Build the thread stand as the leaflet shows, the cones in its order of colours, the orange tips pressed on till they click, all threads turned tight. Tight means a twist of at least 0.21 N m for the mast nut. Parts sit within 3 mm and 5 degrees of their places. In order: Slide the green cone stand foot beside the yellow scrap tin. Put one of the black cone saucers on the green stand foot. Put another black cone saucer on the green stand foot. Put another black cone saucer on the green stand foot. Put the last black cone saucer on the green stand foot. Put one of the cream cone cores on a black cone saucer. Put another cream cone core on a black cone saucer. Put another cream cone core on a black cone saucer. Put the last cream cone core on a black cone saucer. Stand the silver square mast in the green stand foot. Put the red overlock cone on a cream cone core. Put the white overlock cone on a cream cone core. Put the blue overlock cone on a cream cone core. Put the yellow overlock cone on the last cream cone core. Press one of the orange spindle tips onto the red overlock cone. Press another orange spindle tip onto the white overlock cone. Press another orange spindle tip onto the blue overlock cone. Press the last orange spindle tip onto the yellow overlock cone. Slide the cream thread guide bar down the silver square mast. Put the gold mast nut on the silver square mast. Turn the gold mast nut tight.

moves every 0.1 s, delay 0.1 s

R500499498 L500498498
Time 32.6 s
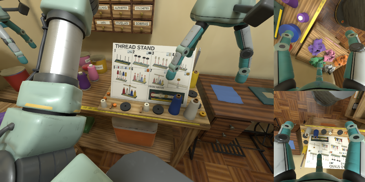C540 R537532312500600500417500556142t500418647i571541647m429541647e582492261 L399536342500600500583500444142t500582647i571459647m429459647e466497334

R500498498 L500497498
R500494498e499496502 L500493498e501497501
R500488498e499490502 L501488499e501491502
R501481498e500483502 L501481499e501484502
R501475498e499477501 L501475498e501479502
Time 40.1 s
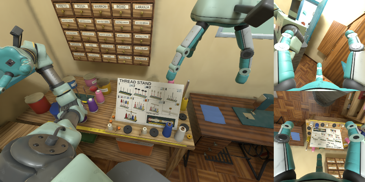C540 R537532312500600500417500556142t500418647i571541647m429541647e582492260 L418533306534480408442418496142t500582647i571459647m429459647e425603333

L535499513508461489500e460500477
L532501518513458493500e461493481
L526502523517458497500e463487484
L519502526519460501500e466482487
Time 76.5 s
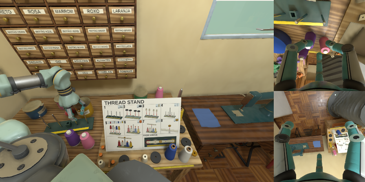C540 R615532247500600500417500556142t500418647i571541647m429541647e623504185 L418628350504599486574506567040t500528647i525486647m476486646e376552302

L515506493
hold
hold
hold
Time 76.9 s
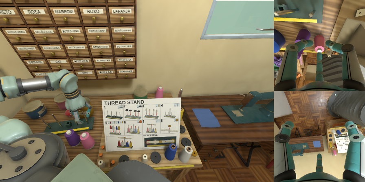C540 R615532247500600500417500556142t500418647i571541647m429541647e623505185 L424631348504599486574506567040t500528647i525486647m476486646e377553305

hold
B503496505
B510486518
B518474535
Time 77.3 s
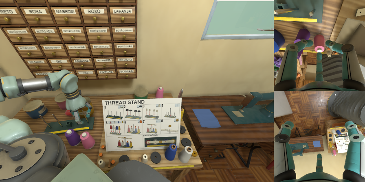C540 R615532247500600500417500556142t500418647i571541647m429541647e623505184 L425631348505599486574506567040t500528647i525486647m476486646e378553306

B523467544
B523468542
B516477530
hold
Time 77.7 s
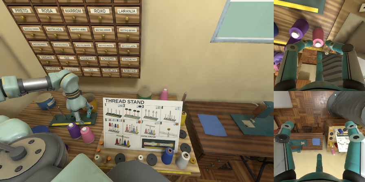C540 R616533247499600500417499556142t500418647i571541647m429541647e619505183 L425630348504599486574506567040t500528647i525486647m476486646e375553307

hold
hold
hold
hold
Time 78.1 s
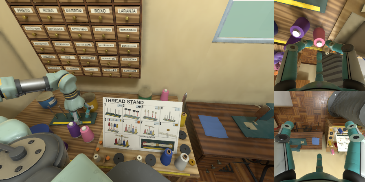C540 R613531247501600500417501556142t500418647i571541647m429541647e623504185 L424631347505599486574505568040t500528647i525486647m476486646e377553304

hold
hold
hold
hold
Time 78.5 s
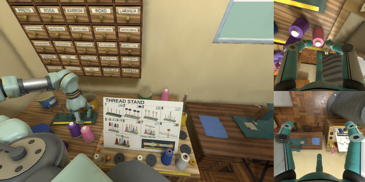C540 R615533247499600500417500556142t500418647i571541647m429541647e622505185 L425631348504599486574506567040t500528647i525486647m476486646e376553305

hold
hold
hold
hold
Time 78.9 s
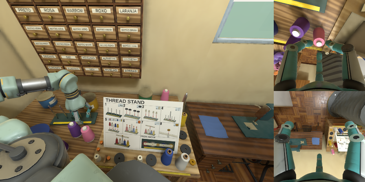C540 R615532247500600500417500556142t500418647i571541647m429541647e623505185 L425631348505599486574506567040t500528647i525486647m476486646e377553305

R503500499 L503485499t500506500i504497500m494497500
L504471498t500514500i512493500m487493500
L510456496t500514500i512493500m487493500
L519450493
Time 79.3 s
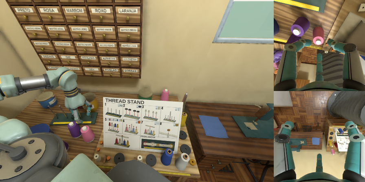C540 R615532247500600499417500556142t500418647i571541647m429541647e622505185 L425626347505599486574506567056t500537647i531482647m469482646e376552304

L536456490501502500500
L551469487502503501500
L563485486503504501500
L568497484503504501500
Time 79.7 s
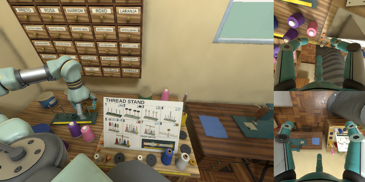C540 R615532247500600500417500556142t500418647i571541647m429541647e623505185 L437613345504599488575505566070t500543647i537478647m463479646e379552308

L570504483503504501500
L569507480502504500500
L568508478502504500500
L567508475503504500500e557511553
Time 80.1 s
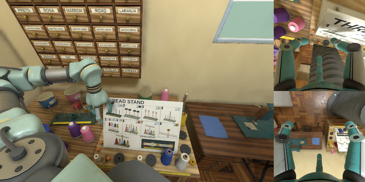C540 R615532247500600500417500556142t500418647i571541647m429541647e622504185 L459614340502600491578504563070t500543647i537478647m463479646e389555323

L567508472503504500500
L566508470503504500500
L565509468503504500500
L563509465503504500500
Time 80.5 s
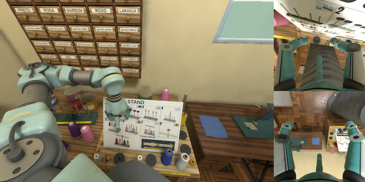C540 R614532247500600500417500556142t500418647i571541647m429541647e622504185 L481618332501600494581503559070t500543647i537478647m463479646e408559340

L561509462503504500500
R499499498 L560508460502504500500
L559508458502504500500
L557509459502504500500
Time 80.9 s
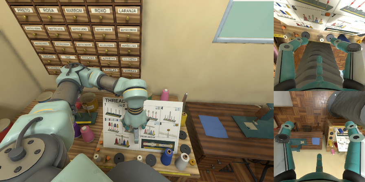C540 R614532247500600500417500556142t500418647i571541647m429541647e622504184 L501621320500600497583501555070t500543647i537478647m463479646e435565352

L551516464503504500500
L541522471502503500500
L526526480
L513525489
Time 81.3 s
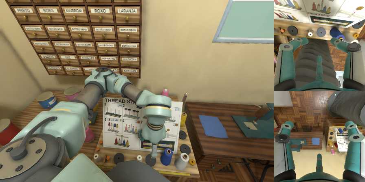C540 R614532247500600500417500556142t500418647i571541647m429541647e621505184 L517627309499600500586501552070t500543647i537478647m463479646e462570354

L504517495
hold
hold
L499500500
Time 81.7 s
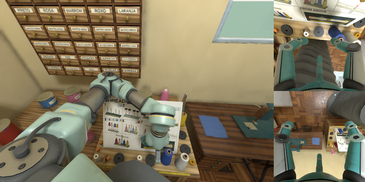C540 R614532247500600500417500556142t500418647i571541647m429541647e622505184 L520632307500600500586500552070t500543647i537478647m463479646e467575353

hold
hold
hold
hold
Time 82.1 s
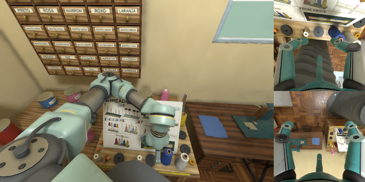C540 R614532247500600500417500556142t500418647i571541647m429541647e622505184 L520632307500600500586500552070t500543647i537478647m463479646e467575353

hold
hold
L498499500
L497499500
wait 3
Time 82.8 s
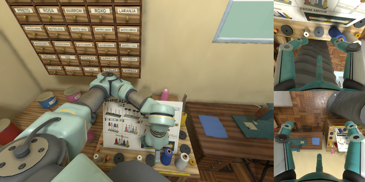C540 R614532247500600500417500556142t500418647i571541647m429541647e622505184 L520632307500600500586500552070t500543647i537478647m463479646e467575353

L498496500
L498497500
L498511500
L497530500
L496547501
